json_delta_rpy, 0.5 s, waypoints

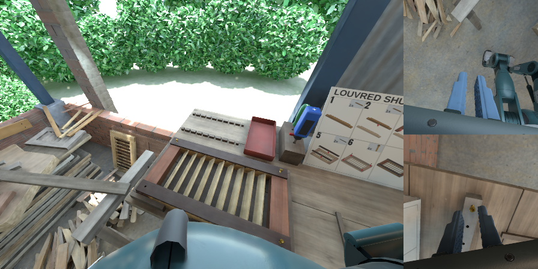R 107 -797 63, 1 -1 -100, -100 8 -1, 22. L 259 385 205, 0 -1 -100, 0 -100 1, 13. Base. Head -9 43. Camera 111 -12 494, 72 -11 -68, -15 -99 0

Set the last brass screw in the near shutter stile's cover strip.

{"right": {"position": {"x": -0.2, "y": -1.0, "z": -7.4}, "rotation": {"roll": 0.1, "pitch": 0.0, "yaw": -0.1}}, "left": {"position": {"x": 0.1, "y": -0.2, "z": 0.2}}, "base": {"forward": 0.1, "left": -0.1, "turn_left": 0.0}}
